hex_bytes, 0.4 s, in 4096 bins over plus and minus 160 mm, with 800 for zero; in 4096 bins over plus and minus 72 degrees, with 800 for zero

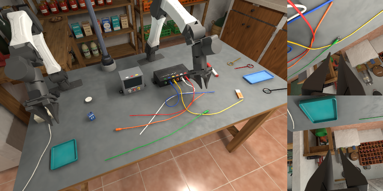R -362 445 294, 32 64 -69, 90 3 44, 19. L 263 500 505, 10 80 -59, 83 -40 -40, 21. Camera 599, -4 73 68, 100 6 0

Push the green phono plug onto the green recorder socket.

800800800800800800BE071A940B99A0280AA05B9B
